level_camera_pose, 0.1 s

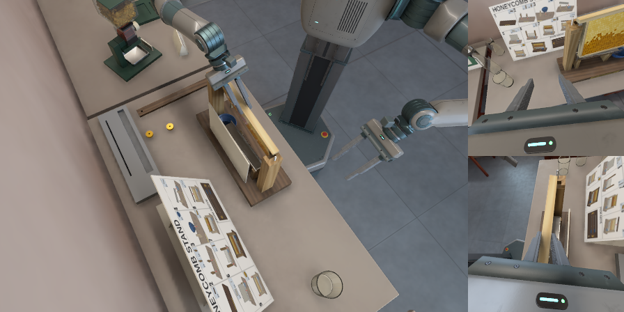R 46 848 584, 43 82 -38, -85 22 -48, 25. L 363 870 371, -62 72 -31, -40 4 91, 66. Base. Camera 1178, 1 91 42, 100 -1 0
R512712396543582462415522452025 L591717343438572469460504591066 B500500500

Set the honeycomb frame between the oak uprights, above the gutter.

R509711395543582461415522452019
